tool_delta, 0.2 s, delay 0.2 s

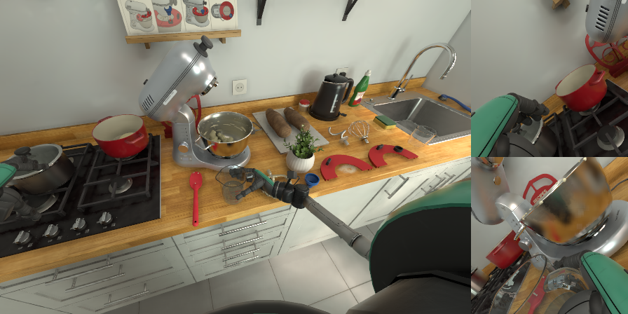R 1 529 421, -97 15 -20, -20 -1 98, 96, tips 15 -12 123, 21 105 124, 4 106 125, -12 106 122, -28 104 103. L -454 350 258, -11 90 41, 24 43 -87, 96, tips 15 12 123, 21 -106 124, 4 -106 125, -13 -107 122, -28 -104 102. Base. Head -21 43. Camera 1514, 0 69 73, 100 0 0

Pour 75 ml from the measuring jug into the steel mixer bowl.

R500499500500500500492t500510501i500497502m500491500r500491500l500495503 L500500500 B500500500
